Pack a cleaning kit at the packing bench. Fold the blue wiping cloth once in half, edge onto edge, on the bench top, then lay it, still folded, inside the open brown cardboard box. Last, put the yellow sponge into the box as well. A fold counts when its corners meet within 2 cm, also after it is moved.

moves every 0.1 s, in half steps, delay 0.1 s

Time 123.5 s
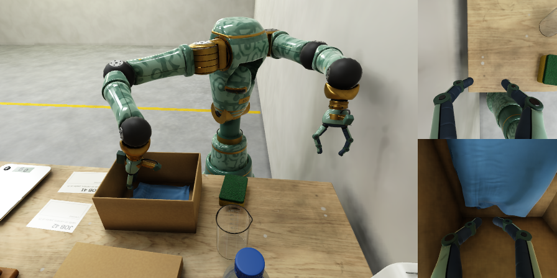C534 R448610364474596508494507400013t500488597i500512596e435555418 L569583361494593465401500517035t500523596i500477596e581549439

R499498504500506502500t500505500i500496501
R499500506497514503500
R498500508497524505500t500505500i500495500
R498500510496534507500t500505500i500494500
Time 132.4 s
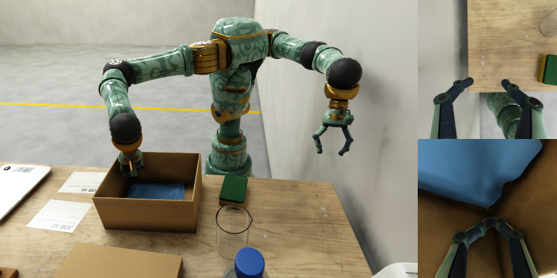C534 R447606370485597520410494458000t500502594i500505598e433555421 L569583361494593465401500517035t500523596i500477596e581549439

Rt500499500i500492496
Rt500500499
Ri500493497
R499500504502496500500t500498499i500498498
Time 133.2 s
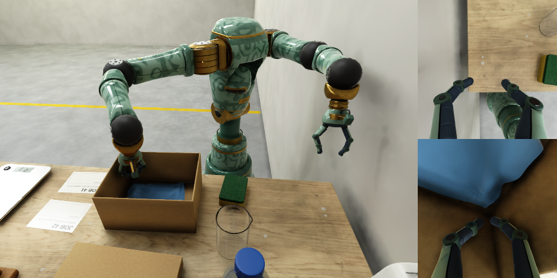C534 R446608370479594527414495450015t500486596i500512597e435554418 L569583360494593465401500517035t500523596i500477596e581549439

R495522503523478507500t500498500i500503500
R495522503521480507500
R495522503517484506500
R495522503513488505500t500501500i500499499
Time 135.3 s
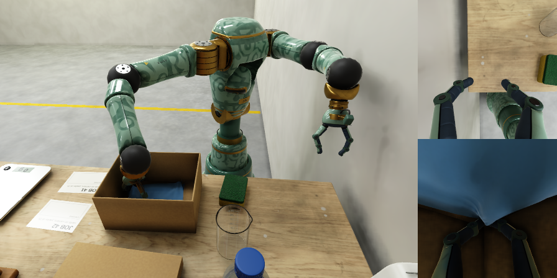C534 R444619371468586540424502435002t500492595i500505595e441555409 L569583360494593465401500517035t500523596i500477596e581549439

hold
Rt500507497i500489494
R500500502t500520487i500473478
Rt500529475i500466459
Rt500530470i500465452
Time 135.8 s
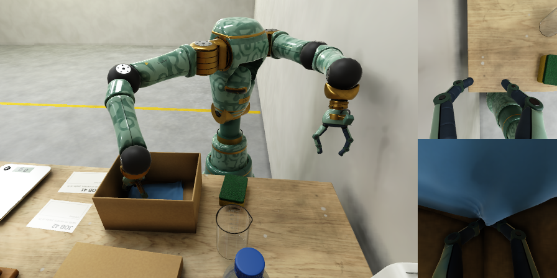C534 R444620371468586540424502435000t500494594i500505595e441555409 L569583360494593465401500517035t500523596i500477596e581549439

hold
hold
R501500504t500529471
hold
hold
R500500502
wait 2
R500496502
R499494504t500529472i500465453
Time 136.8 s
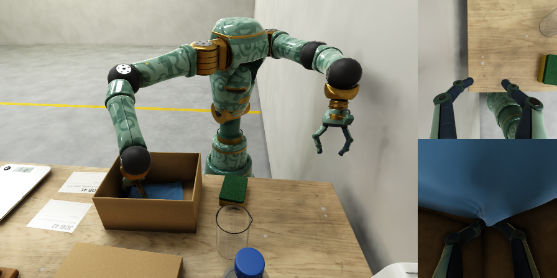C534 R444620370468586540424502435000t500495594i500505595e441555408 L569583361494593465401500517035t500523596i500477596e581549439

R501494504t500523481i500468468
Rt500508496i500486492
Rt500495502i500505502
Rt500493502i500508502
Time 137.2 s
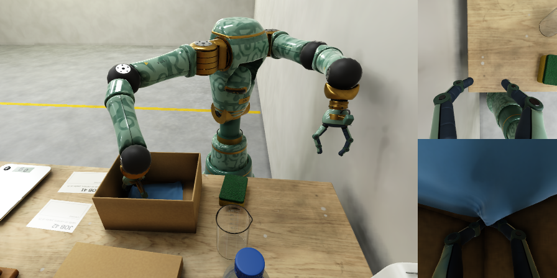C534 R444619371468586540424502435000t500493595i500505595e441555409 L569583360494593465401500517035t500523596i500477596e581549439

Rt500492502i500510502
Rt500495501i500506501
Rt500499500
R499496504t500501500
R499486506498500500500
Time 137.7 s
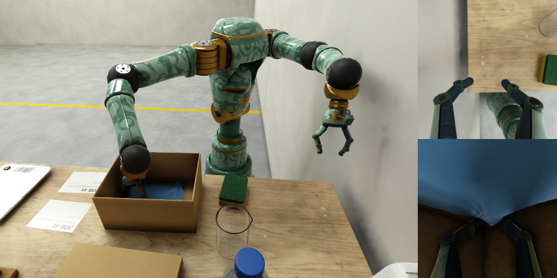C534 R444619371468586540424502435015t500487596i500513597e441555409 L569583360494593465401500517035t500523596i500477596e581549439

R498474508494500501500
R501464506488502499500i500499500
R505458505484506497500
R510462502479512493500
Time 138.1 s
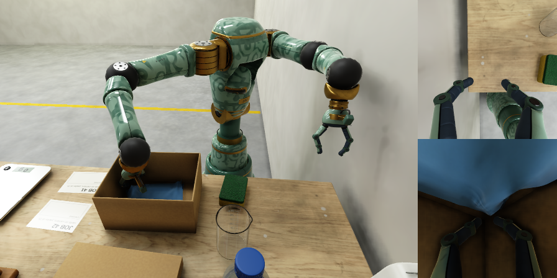C534 R444614371469588535424498435014t500488596i500512597e437554414 L569583360494593465401500517035t500523596i500477596e581549439

R510466500477518491500
R508470500478522489500
R508474500480522488500
R508480502486518491500
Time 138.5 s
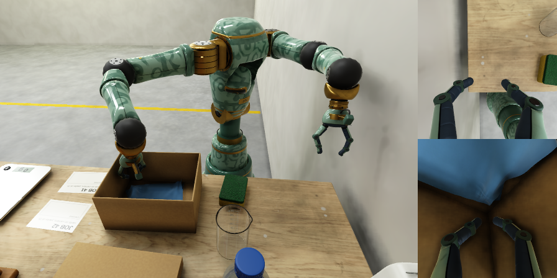C534 R446607371479595524415494447013t500488596i500512597e434554420 L569583360494593465401500517035t500523596i500477596e581549439

R506486501489512494500
R502492502495506497500
hold
hold
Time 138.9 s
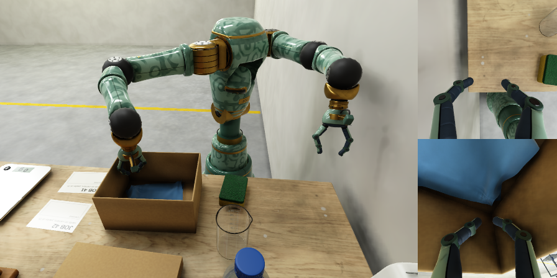C534 R447605370484597519411495454013t500488596i500512597e433554422 L569583361494593465401500517035t500523596i500477596e581549439

hold
R512498503500508500500
R524498501500516498500
R541498501499526496500
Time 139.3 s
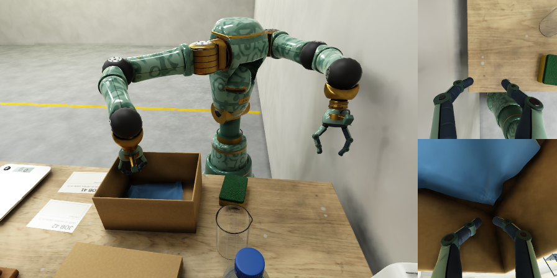C534 R449605370486597520409495459013t500488596i500512597e433554421 L569583361494593465401500517035t500523596i500477596e581549439

R555498502499534494500
R563502503501540494500
R565506504503540497500
R562514505503536497500
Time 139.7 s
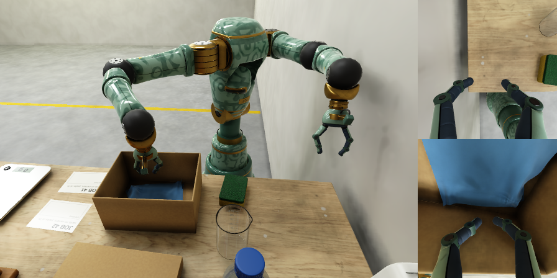C534 R462606370495597523401499485013t500488596i500512597e436554416 L569583360494593465401500517035t500523596i500477596e581549439

R558518506500532498500
R548518506500524500500
R537516508500518500500
R521510507
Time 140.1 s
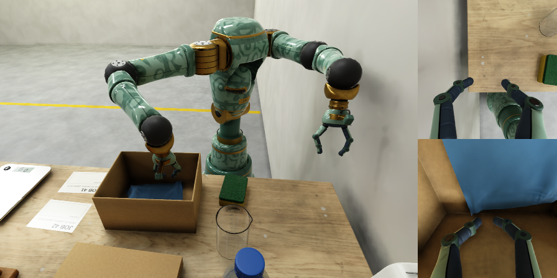C534 R472610371500597524400500504013t500488596i500512597e438554412 L569583360494593465401500517035t500523596i500477596e581549439

R507502504500504500500
hold
hold
R494506489492500500500
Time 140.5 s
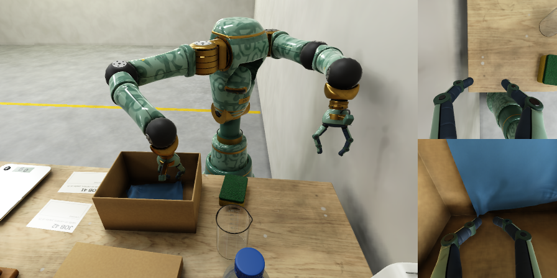C534 R473611371501597525400499506013t500488596i500512597e439554412 L569583360494593465401500517035t500523596i500477596e581549439

R487514473486500499500
R487524466484498501500
R490530469487498501500
R496530479492500500500
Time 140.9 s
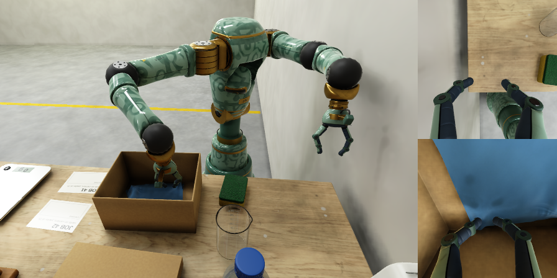C534 R471616364501599515400500505013t500488596i500512597e440554410 L569583360494593465401500517035t500523596i500477596e581549439

R506524489
R516512493
R524502495
R528496496
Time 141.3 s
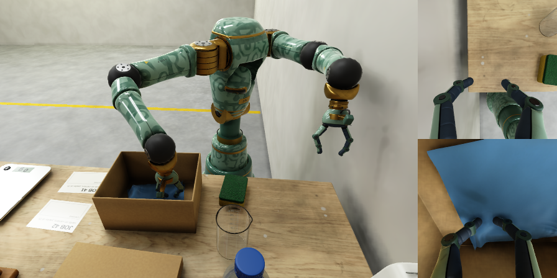C534 R474619361501599513400500505013t500488596i500512597e442554407 L569583361494593465401500517035t500523596i500477596e581549439

R526490495
R511472498
R491456504500504500500t500494500i500506500
R459458512498510500500t500492500i500508500
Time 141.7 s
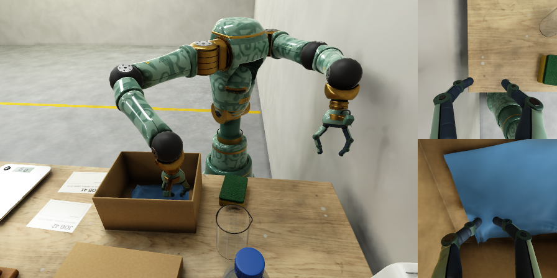C534 R476614360501599514400500506015t500487596i500513597e443554407 L569583360494593465401500517035t500523596i500477596e581549439

R431472516496516501500i500507500e468506542 Le492500500
R415482516496520501500t500497500
R415488516498522500500
R429490515498518502500
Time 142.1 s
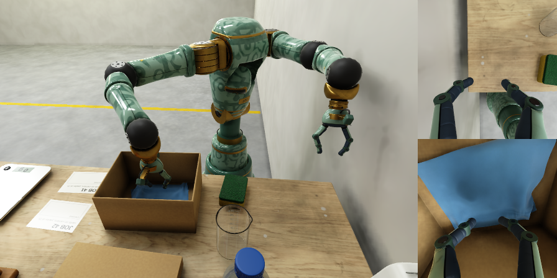C534 R459610363503599511402500520028t500480596i500519597e436555417 L569583361494593465401500517035t500523596i500477596e581549439

R448492513498512502500
R472496508498506500500
hold
hold
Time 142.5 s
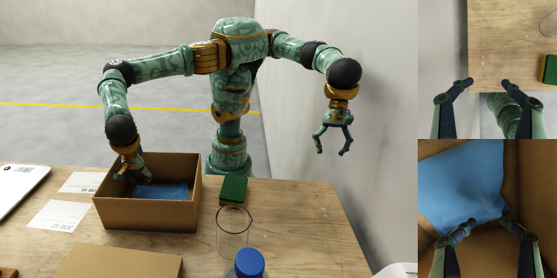C534 R452609364503599510403501526028t500480596i500519597e433555421 L569583361494593465401500517035t500523596i500477596e581549439

hold
hold
R502496500500490500500t500497500i500503500
R504496499500478502500t500494500i500506500
R505496497498462502500t500494500i500507500
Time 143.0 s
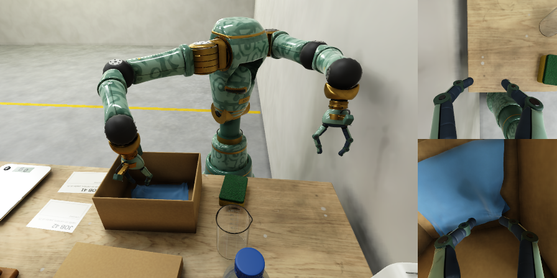C534 R453609364502599510402500521031t500479596i500521597e434555420 L569583361494593465401500517035t500523596i500477596e581549439

R505494495498450500500t500495500
R506494491500442500500t500494500i500506500
R504494491500438502500t500495500i500505500
R502496492500436502500t500494500i500507500e509502488
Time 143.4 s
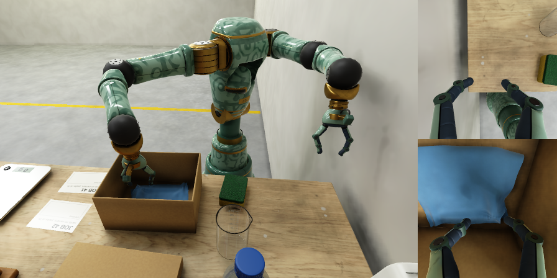C534 R454609362498600509401500483045t500472596i500528597e435554417 L569583361494593465401500517035t500523596i500477596e581549439

R499498496500436500500t500495500e508506490
R497500497498438500500t500493500i500507500
R495502497498438500500t500495500
R492504498500436502500t500496500i500505500
